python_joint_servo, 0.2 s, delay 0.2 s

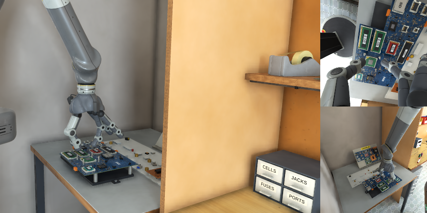R joints -4 22 -23 134 11 31 -23, 422 -110 100, 0 0 -100, 94 -33 0, 42, tips 0 -34 176, 30 125 157, 0 31 178, -30 125 156. Torso joints 779. Base. Camera -464 -777 437, 90 40 -18, 41 -91 4
arm.servo_j([-0.073, 0.381, -0.401, 2.337, 0.189, 0.547, -0.401])
arm.gripper.move(0.042)
arm.move_thumb(0.000, -0.034, 0.176)
arm.move_index(0.030, 0.125, 0.157)
arm.move_middle(0.000, 0.031, 0.178)
arm.move_ring(-0.030, 0.125, 0.156)
torso.move(0.779)
base.move(0.000, 0.000, 0.000)

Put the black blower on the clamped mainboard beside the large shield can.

arm.servo_j([0.269, 0.498, -0.289, 2.099, 0.086, 0.669, -1.055])
arm.gripper.move(0.043)
arm.move_ring(-0.030, 0.126, 0.156)
